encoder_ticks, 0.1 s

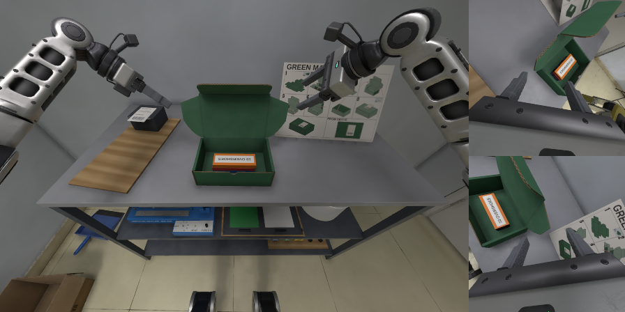R joints 64 46 -38 99 74 -81 -41, 561 -201 257, 54 43 -73, 84 -29 45, 75. L joints 73 41 -46 69 100 -90 -29, 568 212 231, 15 -66 -74, -83 -49 27, 75. Torso joints 418. Base. Head 0 46. Camera 121 0 453, 70 0 -72, 0 -100 0
2777,2572,1621,3169,2889,1127,1586,75,2877,2519,1522,2830,3190,1026,1719,75,418,0,0,2048,2048,2569

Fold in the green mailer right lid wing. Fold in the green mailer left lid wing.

2799,2561,1642,3075,2981,1053,1640,75,2877,2519,1521,2829,3190,1026,1718,75,418,0,0,2048,2049,2567
